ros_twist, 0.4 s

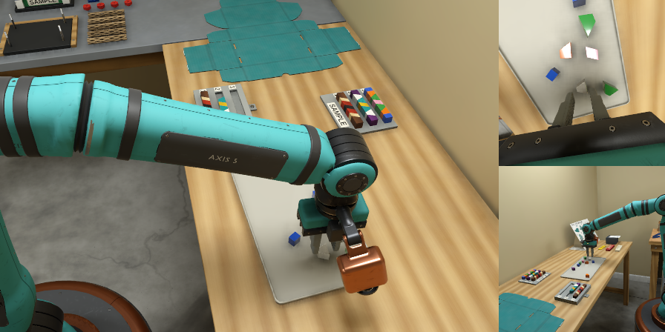R 606 -288 48, 0 0 -100, 89 -46 0, 29. Camera 215 -580 758, 41 55 -73, 80 -60 0

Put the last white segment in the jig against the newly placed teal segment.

twist: {linear: {x: -0.002, y: 0.001, z: -0.048}, angular: {x: 0.00, y: 0.00, z: 0.00}}
gripper: {position: 0.029}
